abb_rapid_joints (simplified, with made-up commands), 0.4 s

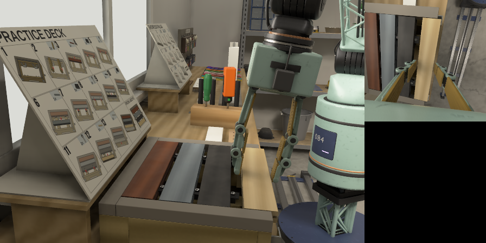R joints -36 45 83 -9 49 -19, 793 497 105, 12 -6 -99, -86 49 -13, 65. Torso joints 17. Base. Camera 1185 1058 388, -35 -89 -28, -93 36 3
MoveAbsJ [-35.6,45.0,82.7,-9.1,49.3,-18.8], v10, fine, tool0;
g_MoveTo 64.5;
Set_torso [16.8];
Set_base [0.0,0.0,0.0];

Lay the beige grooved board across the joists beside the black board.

MoveAbsJ [-36.4,44.4,83.8,-14.8,47.8,-14.6], v60, fine, tool0;
Set_base [0.1,0.0,0.0];
